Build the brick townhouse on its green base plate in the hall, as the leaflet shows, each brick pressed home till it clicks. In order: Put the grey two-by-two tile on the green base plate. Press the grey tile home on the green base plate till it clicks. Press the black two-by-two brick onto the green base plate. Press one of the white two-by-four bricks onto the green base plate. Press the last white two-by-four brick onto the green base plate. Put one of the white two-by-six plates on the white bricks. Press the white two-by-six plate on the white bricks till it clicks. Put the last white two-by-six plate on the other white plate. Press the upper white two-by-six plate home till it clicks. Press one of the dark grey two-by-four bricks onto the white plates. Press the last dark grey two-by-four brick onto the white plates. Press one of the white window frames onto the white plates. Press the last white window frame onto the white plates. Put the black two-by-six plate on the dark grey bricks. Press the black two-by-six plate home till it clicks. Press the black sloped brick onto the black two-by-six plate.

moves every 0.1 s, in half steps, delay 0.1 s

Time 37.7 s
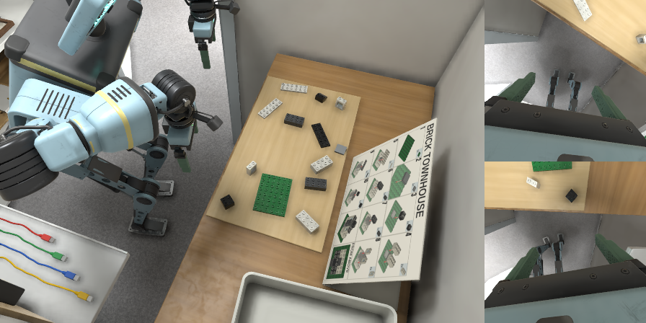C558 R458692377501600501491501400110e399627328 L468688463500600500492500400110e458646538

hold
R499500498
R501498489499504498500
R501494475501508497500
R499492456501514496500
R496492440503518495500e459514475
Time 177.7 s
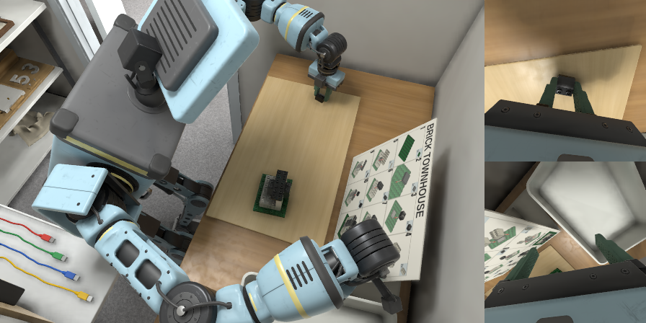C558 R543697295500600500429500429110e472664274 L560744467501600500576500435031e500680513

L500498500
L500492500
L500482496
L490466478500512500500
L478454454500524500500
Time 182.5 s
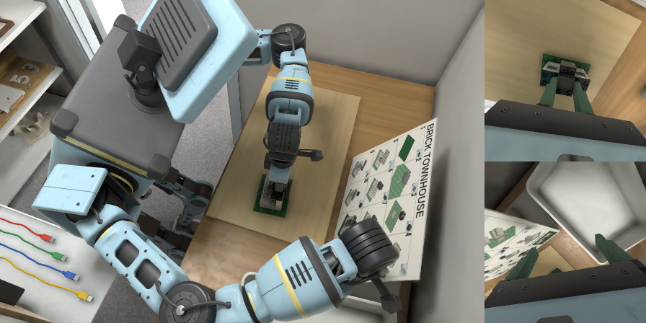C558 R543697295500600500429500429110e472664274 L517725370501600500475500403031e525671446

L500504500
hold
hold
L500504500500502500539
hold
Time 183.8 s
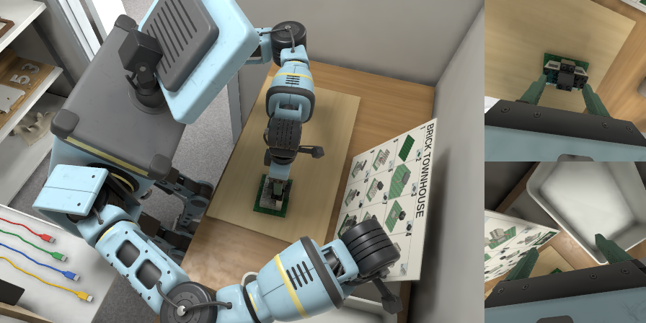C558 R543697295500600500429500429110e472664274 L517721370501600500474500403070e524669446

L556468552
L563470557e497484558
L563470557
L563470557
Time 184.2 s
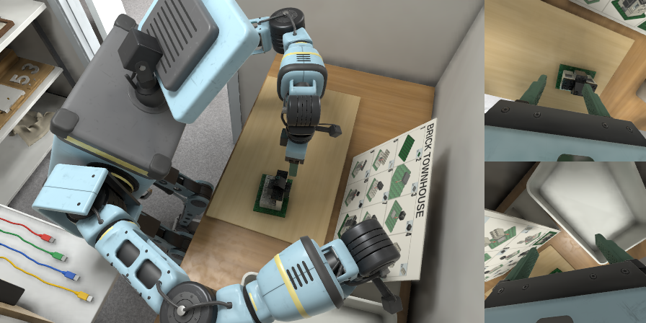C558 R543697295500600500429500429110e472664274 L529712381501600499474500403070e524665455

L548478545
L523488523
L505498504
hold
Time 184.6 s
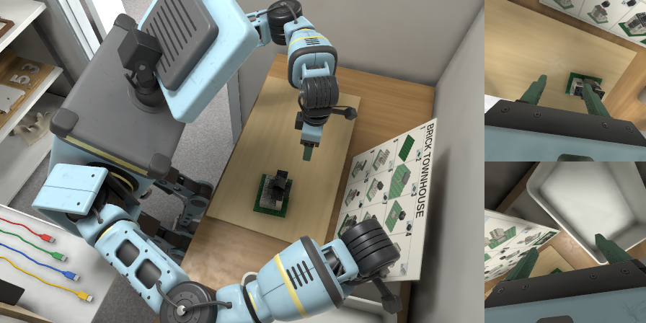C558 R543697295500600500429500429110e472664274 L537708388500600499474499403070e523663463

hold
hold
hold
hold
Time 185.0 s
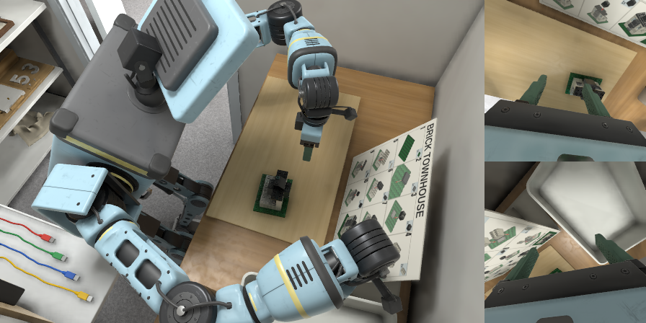C558 R543697295500600500429500429110e472664274 L537708388501600500474500403070e523663463

hold
hold
hold
hold
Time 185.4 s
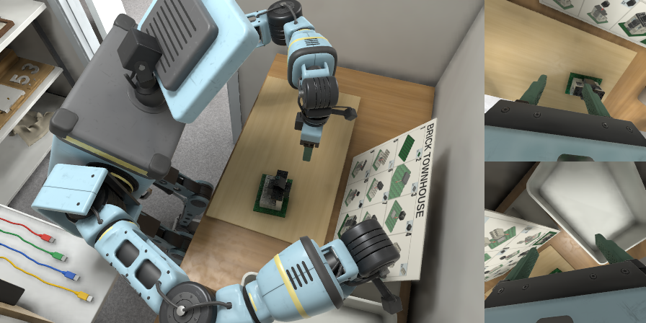C558 R543697295500600500429500429110e472664274 L537708388501600500474500403070e523663463

done
